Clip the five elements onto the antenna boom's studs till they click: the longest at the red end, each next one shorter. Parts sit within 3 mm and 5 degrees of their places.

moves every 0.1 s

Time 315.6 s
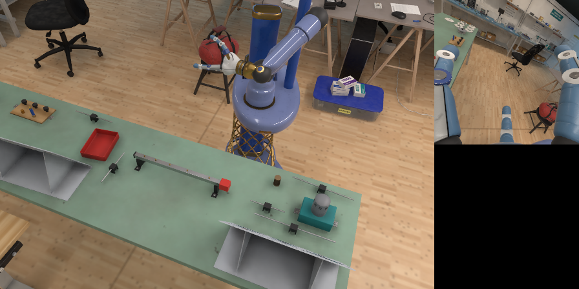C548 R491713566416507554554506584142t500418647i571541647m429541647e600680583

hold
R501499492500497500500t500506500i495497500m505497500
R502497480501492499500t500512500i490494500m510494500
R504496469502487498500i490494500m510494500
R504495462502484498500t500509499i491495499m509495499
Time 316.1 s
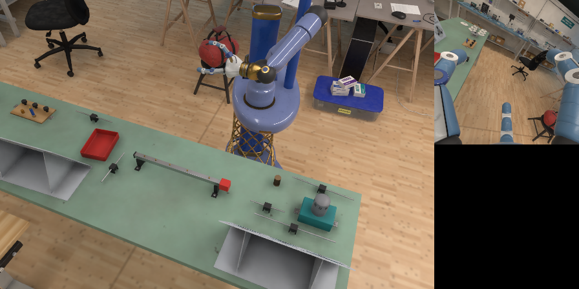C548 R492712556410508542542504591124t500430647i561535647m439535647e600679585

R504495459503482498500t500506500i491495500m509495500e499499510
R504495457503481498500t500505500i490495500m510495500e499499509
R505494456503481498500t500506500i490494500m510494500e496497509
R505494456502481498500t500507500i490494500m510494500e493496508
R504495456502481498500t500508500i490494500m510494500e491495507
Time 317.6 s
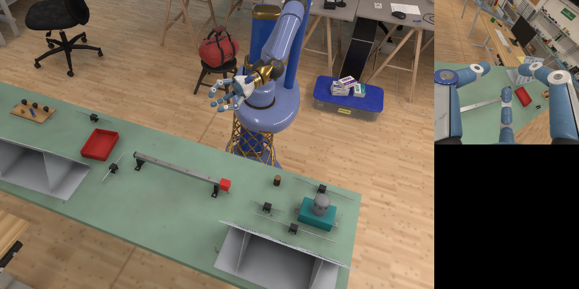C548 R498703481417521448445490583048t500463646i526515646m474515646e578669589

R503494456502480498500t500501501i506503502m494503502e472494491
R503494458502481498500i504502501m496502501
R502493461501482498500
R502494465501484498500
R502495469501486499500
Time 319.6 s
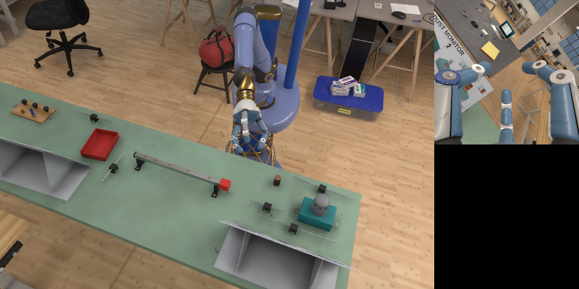C548 R525699424508523403405472485054t500465647i530517647m470517647e528673568

R547549463504457518500
R547571472506458519500
R546589484509459520500e480549442
R543600496511461520500e490552445
R537602506512465519500e500550450
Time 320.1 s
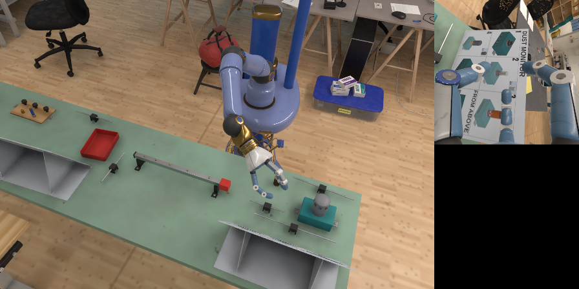C548 R551745415558551437456454423054t500465647i530517647m470517647e516697539

R531595513512469517500
R523582517512474515500
R515565517510480512500
R509543514508486508500
R504522508505493505500
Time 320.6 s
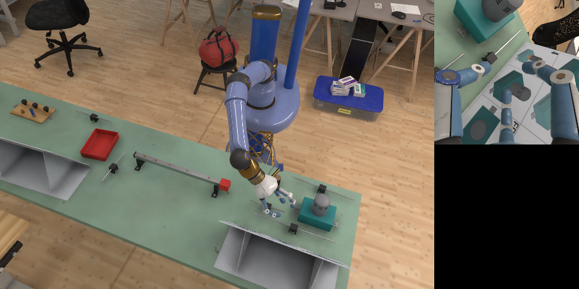C548 R561781425563572472499465406054t500465647i530517647m470517647e521715522

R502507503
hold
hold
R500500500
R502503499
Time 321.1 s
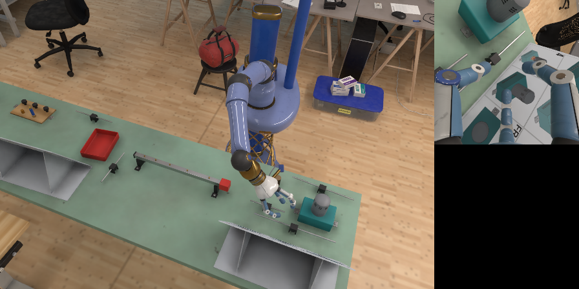C548 R561782425562573473500466406054t500465647i530517647m470517647e522716522

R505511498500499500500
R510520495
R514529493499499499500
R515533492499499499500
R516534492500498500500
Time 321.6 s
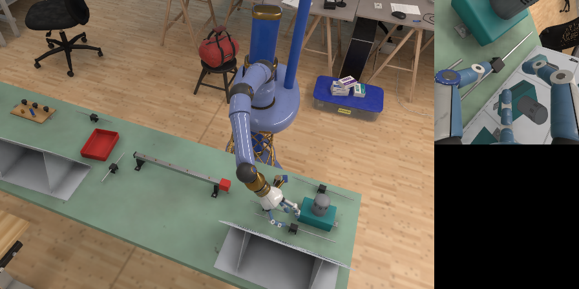C548 R568795422564573475502466406054t500465647i530517647m470517647e524724517

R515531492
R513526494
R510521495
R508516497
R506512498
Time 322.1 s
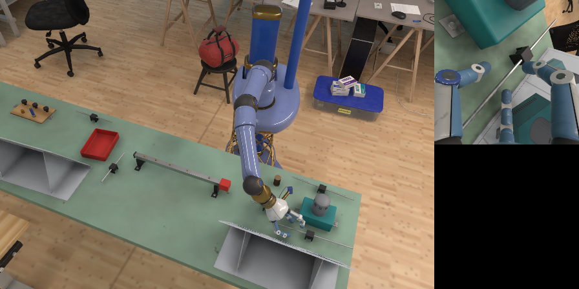C548 R574808419564573476503466406054t500465647i530517647m470517647e529734512

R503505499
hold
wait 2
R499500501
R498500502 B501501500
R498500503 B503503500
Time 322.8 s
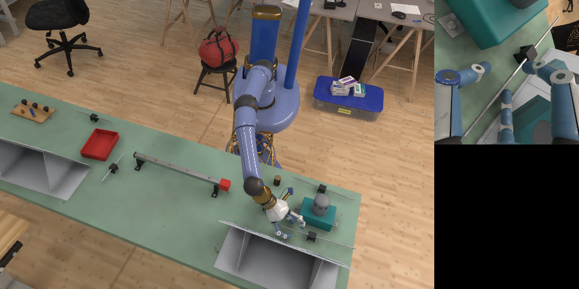C548 R574808420564573475503466406054t500465647i530517647m470517647e529735512

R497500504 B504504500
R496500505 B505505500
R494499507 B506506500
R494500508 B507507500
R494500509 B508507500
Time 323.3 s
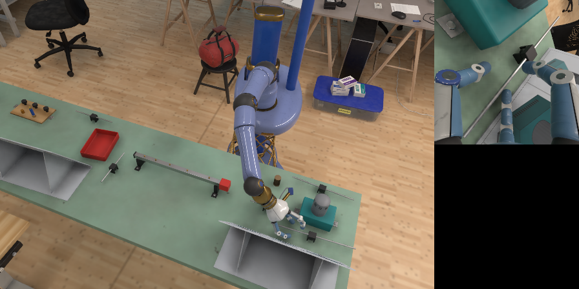C548 R574809420564573475503466406054t500465647i530517647m470517647e528732511

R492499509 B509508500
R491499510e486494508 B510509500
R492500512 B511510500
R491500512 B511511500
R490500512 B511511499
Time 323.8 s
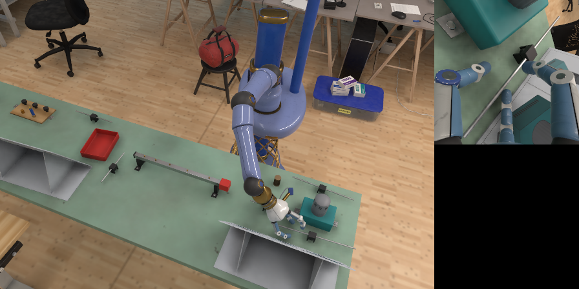C548 R574808419564573475503466406054t500465647i530517647m470517647e526727509

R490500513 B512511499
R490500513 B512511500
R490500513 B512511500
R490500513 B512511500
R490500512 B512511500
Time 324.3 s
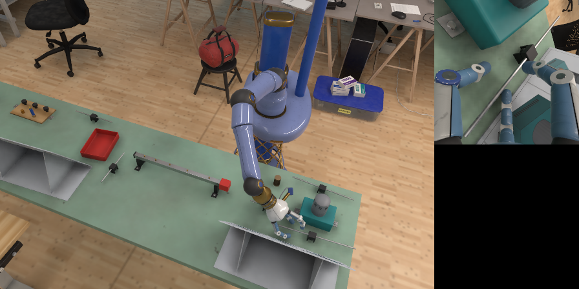C548 R574809420564573475502466406054t500465647i530517647m470517647e525723507

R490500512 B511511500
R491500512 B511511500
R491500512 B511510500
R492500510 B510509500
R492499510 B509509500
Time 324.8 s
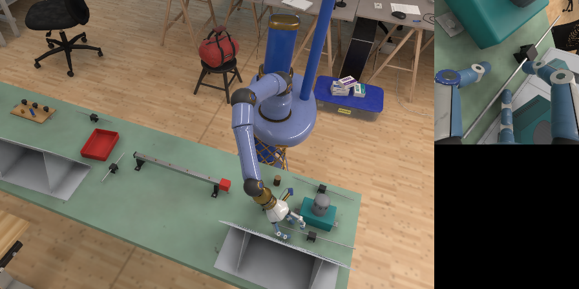C548 R574809419564573475502466406054t500465647i530517647m470517647e525720505

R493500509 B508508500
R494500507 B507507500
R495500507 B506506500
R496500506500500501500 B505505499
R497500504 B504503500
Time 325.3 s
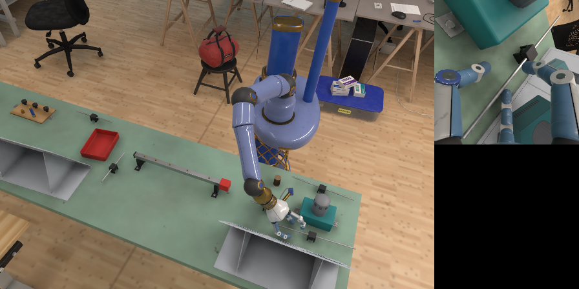C548 R574809419564573475502466406054t500465647i530517647m470517647e526718504

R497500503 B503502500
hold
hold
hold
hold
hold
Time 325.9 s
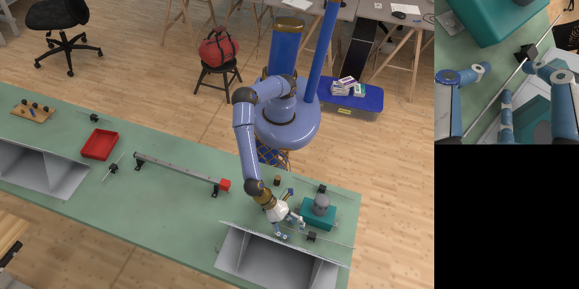C548 R574809419564573475503466406054t500465647i530517647m470517647e526718504

R504497497500497500500
R509494494500494500500
R514493490500491501500
R517492488500489501500
R520493488500489501500
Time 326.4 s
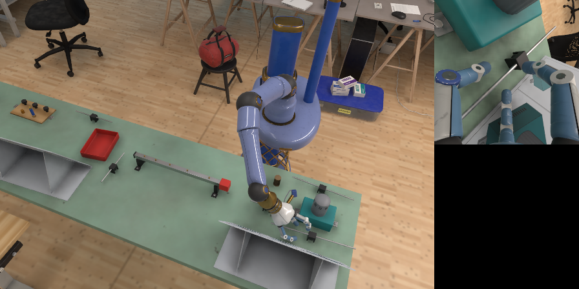C548 R579806416565574484515466407054t500465647i530517647m470517647e532721498

R521496489500490501500
R521501491500494500500
R520505493
R518506496
R513505498
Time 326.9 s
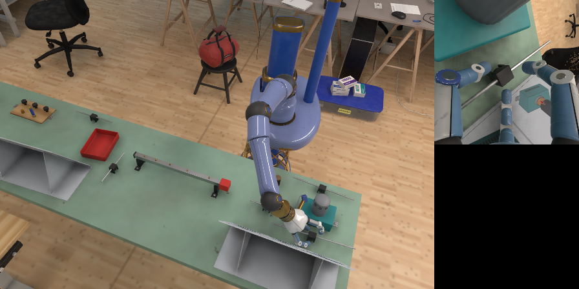C548 R590807411566574490524467409054t500465647i530517647m470517647e540726492

R507503499
hold
hold
hold
Rt500516500i499500500m510495502
Rm509495503
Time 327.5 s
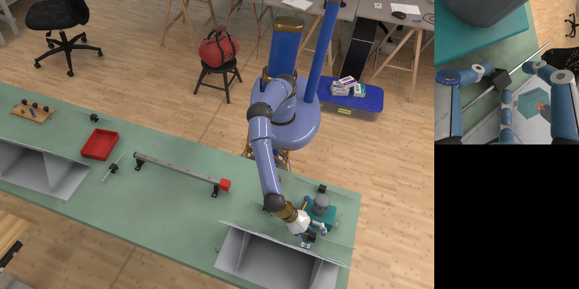C548 R592808411566574490524466409051t500468647i530517647m471517647e540726491

Rm509495502
Rm511494500
Rm512493498
Rt500502500m512493499
Rt500503499m512491497
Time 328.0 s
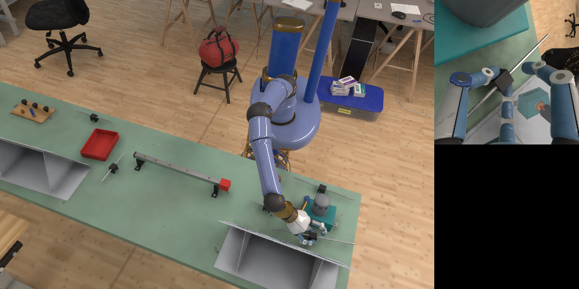C548 R592808411566574490524466409035t500479648i529517647m483512650e540726491

Rt500506498m511489496
Rt500508496
Rt500511495
Rt500513494
hold
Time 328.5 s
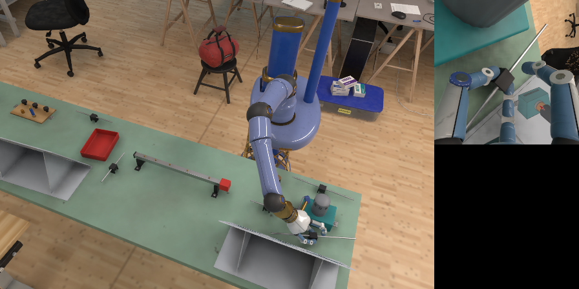C548 R592808411566574490524466409033t500480647i529517647m486513651e540726491

R500498500
R500489501
R498477502
R494469504500501500500
R491466505500504500500
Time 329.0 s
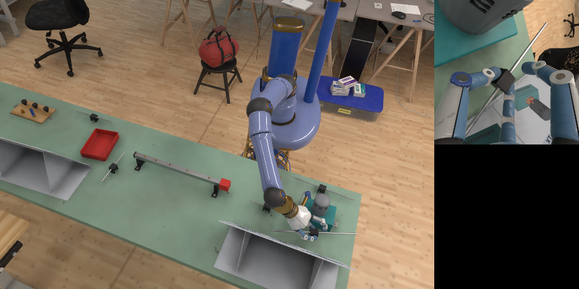C548 R591799412566574489523466409032t500481646i529517647m485514651e540720494

R490472506501509500500
R491480507501514500500
R490485507501517499500
R489487508501518499500
R489488510501518499500
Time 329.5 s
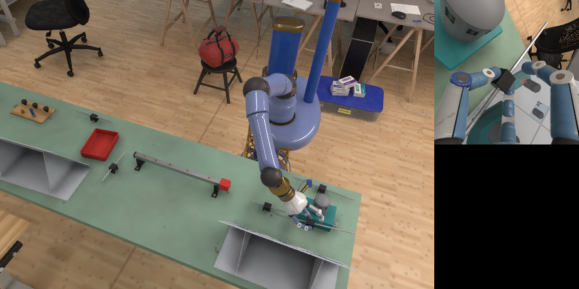C548 R585788414561574473498467406032t500482646i529517647m485514651e536705505

R490489511501518499500
R490490513501518500500
R491490514501517500500
R491491514501517500500
R491492515501518499500
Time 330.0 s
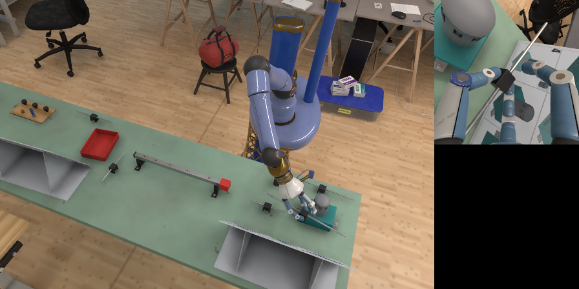C548 R579782421550574454466468412032t500482646i529517647m485514651e537691518

R492492515500518499500
R493492516500517500500
R493492516501517500500
R493492516501518500500
R493493516501518500500
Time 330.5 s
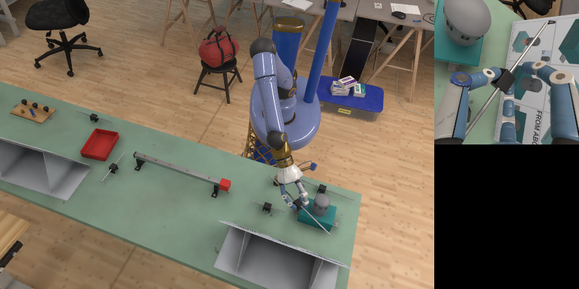C548 R574777429532573440438468428032t500482646i529517647m485514651e543680530

R494493516501518499500
R493493515501518499500
R493493516501518500500
R495494516501518500500
R495494516501518500500
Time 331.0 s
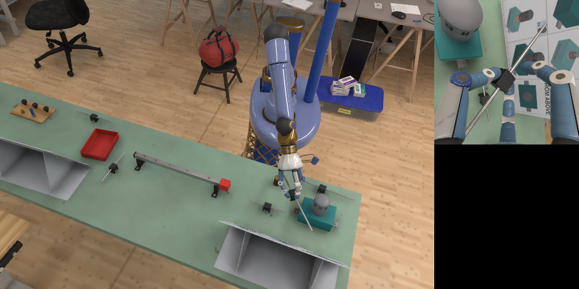C548 R570773437511574433417470452032t500482646i529517647m485514651e556672540

R494494516501517500500
R494493516500517500500
R494493514500515499500
R495493513500513499500
R493494516500508500500
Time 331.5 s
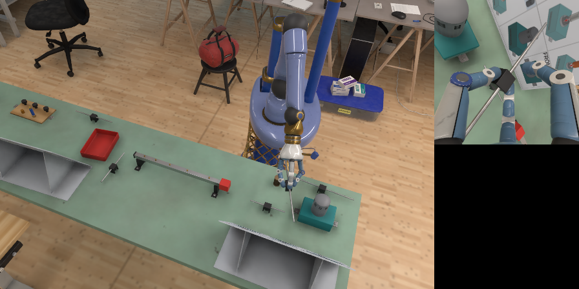C548 R567769445493573433407471479032t500482646i529517647m485514651e572667548

R492494518
R494496512
R498499504
hold
hold
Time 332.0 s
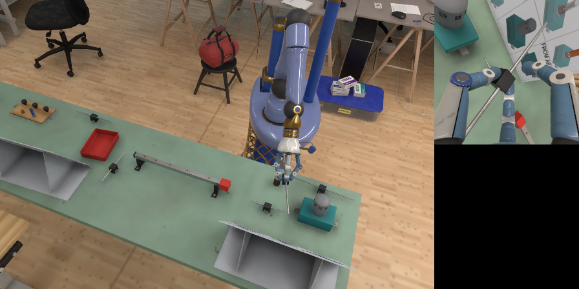C548 R564767450491574433406471481032t500482646i529517647m485514651e575666554

hold
hold
R500500500 B499499500
B497494500
B493487500
B489481500
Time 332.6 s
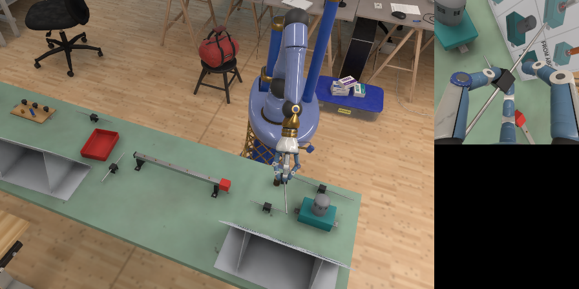C548 R562767451491574433406471481032t500482646i529517647m485514651e572666555

B486475500
B483469500
B480465499
B478462499
B476459500
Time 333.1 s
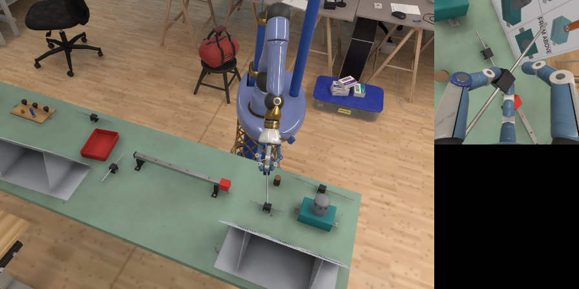C548 R546767463490574433406471481032t500482646i529517647m485514651e556666566

B475457500
B475456500
B476457500
B476459500
B478462499
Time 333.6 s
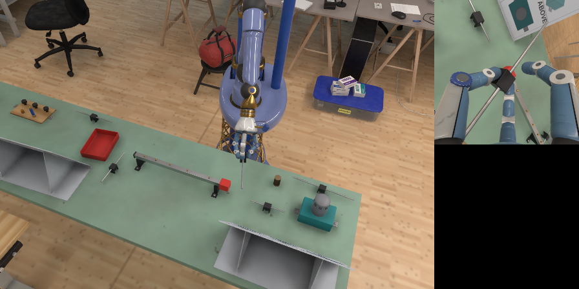C548 R524767478491574433406471481032t500482646i529517647m485514651e534666582

B480465499
B483470500
B486475500
B489481500
B493488500
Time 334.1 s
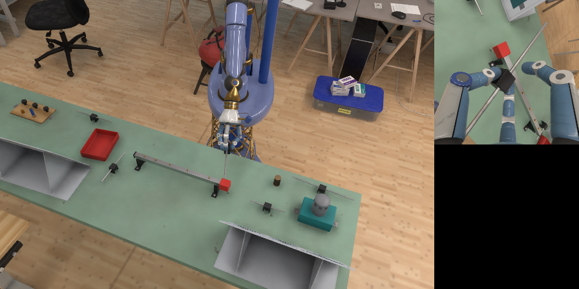C548 R509767488491574433406471481032t500482646i529517647m485514651e520666592

hold
hold
hold
hold
R494495499500504500500
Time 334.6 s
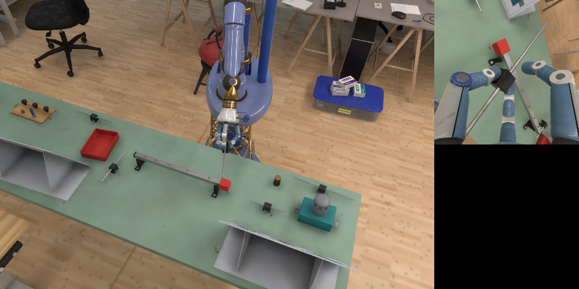C548 R508767489491574433406471481032t500482646i529517647m485514651e519666593

R489492497500507500500
R484492495501510499500
R481494494501512499500
R482500492501512499500
R486505491501511500500
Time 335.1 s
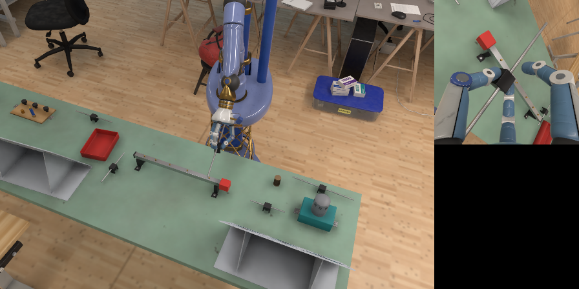C548 R500765487479574436404472498032t500482646i529517647m485514651e518667591

R490510491500509500500
R494511493500506500500
R498507496500503500500
hold
hold
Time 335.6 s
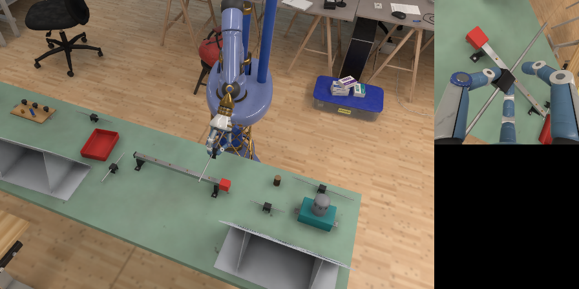C548 R497769483473574439404471508032t500482646i529517647m485514651e515668584

hold
R500508499500501501500
R501515497500502502500
R503518495500502502500
R503518496500501502500
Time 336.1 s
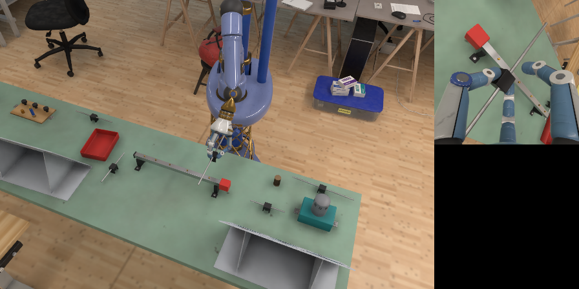C548 R497774482470574439405469510032t500482646i529517647m485514651e514670579

R503517496500501502500
R502515497500501502500
R501508498
hold
hold
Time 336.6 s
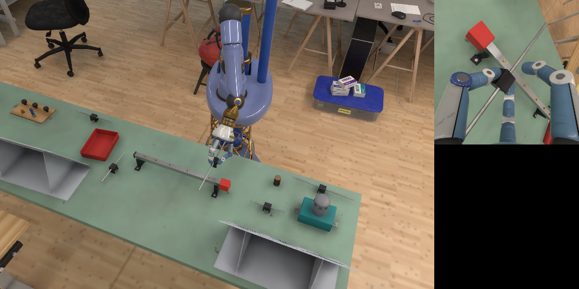C548 R498780481467573440406467510032t500482646i529517647m485514651e513672572

hold
R496503491
R491505482500500501500
R488508477
R489510477
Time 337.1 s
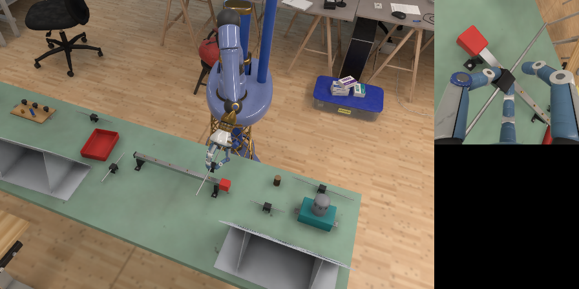C548 R495782474467573440407466510032t500482646i529517647m485514651e511675566

R492515483
R495519491
R498517497
R499513499
R500507500
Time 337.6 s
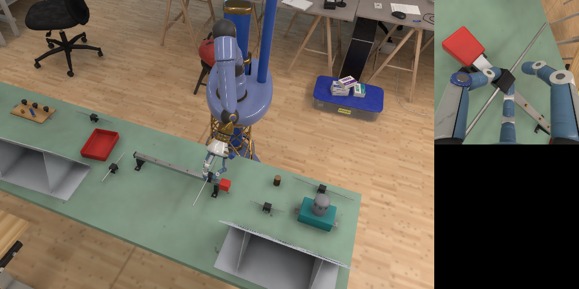C548 R492791469467573440407466510032t500482646i529517647m485514651e507680558

hold
hold
hold
Rt500497502i490494501
Rt500496503
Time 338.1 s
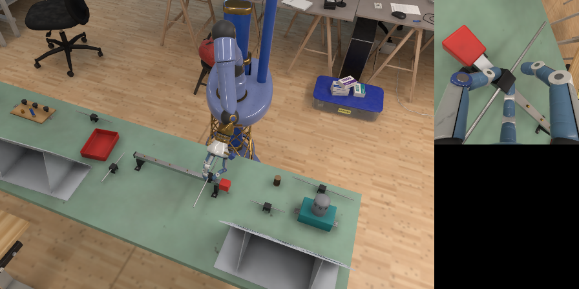C548 R492791470467572440407466510030t500480647i526515648m486514651e507681557

Rt500495503i489493500
Ri490494499
Rt500501500
Rt500504498
Rt500507497
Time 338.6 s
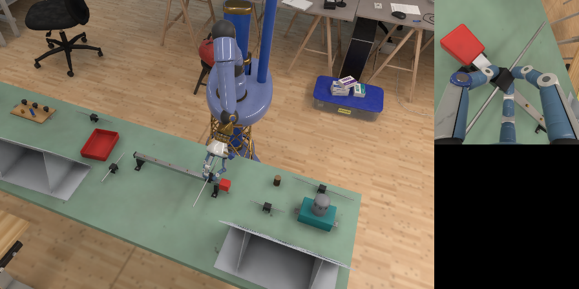C548 R492791470467572440407466511022t500478648i515509647m487512651e507681558

Rt500509496i497498499
Rt500510495i495497498
Rt500512494i494496498
hold
hold
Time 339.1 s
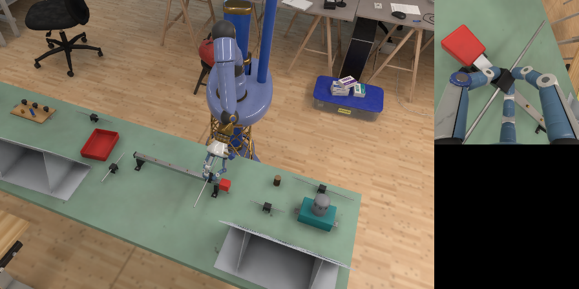C548 R492792469467572440407466510021t500481646i514509647m487514651e507681557

R501505502t500500501i499498499
R502510503t500501501i499496498
R502514504i497495497
R502517505t500501501i495493496
R501517505t500499502i492490495
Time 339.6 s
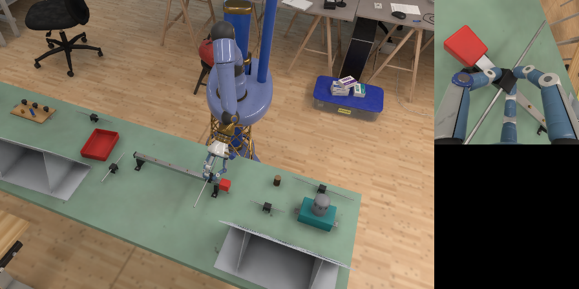C548 R493792470467571437407466512022t500483646i517511647m488517651e506681556

R500515504t500496503i489488494
R499508502
R498501500
R499494499
R500490499t500501499i497501500
